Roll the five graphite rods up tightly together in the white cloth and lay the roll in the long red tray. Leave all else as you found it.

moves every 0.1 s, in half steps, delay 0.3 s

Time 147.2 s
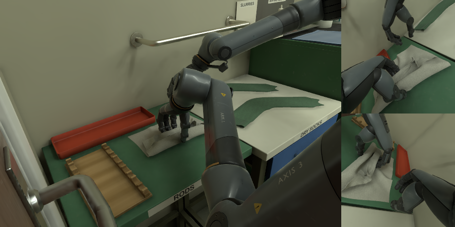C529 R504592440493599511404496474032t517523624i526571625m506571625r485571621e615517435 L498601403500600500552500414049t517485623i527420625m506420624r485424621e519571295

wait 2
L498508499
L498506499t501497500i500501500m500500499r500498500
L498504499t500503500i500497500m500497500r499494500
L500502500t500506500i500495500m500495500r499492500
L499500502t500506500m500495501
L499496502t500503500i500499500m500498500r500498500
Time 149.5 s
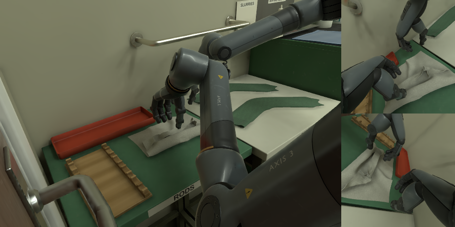C529 R504592440493599511404496474032t517523624i526571625m506571625r485571621e615517435 L494590405500600500561500421042t517482624i526425625m506425625r485425621e518570301

R496502488 L477500503499462502500i500499500m500499500e503494525
R495502485 L476500504501462503500
R494502482 L476500504501464503500
R494504482 L479500504500466500500
R494504482498500499500 L479500504500468500500e493486526
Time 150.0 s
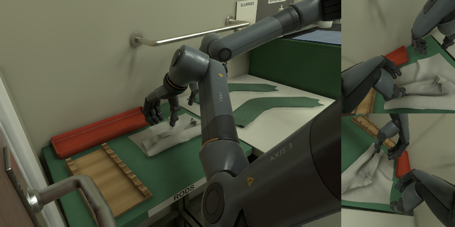C529 R503592438493599511404496474037t517520624i526574625m506574625r485574621e614518435 L488590406501600500583499445037t517480623i526428624m506426624r485426621e520569307

R496502488 L479502504500468500500e483482520
L475502503502468501500e486482522
L476504504503468502500e489484522
L478504505503466502500e487482520
L476504504504466500500e491482523
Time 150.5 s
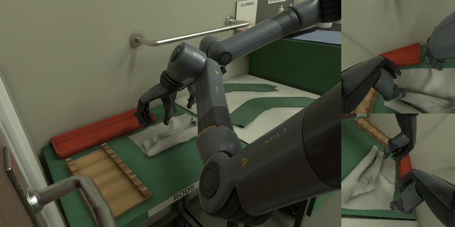C529 R502593434493599510404496474037t517520624i526574625m506574625r485574621e613519435 L482590407500600500597500474039t517481624i526426625m506426624r485426621e519566314

L475506503506466501500e492482521
L475508503505466503500e491480523
L474508505505466503500e496480526
L473506507507464504500
L475506506507466504500
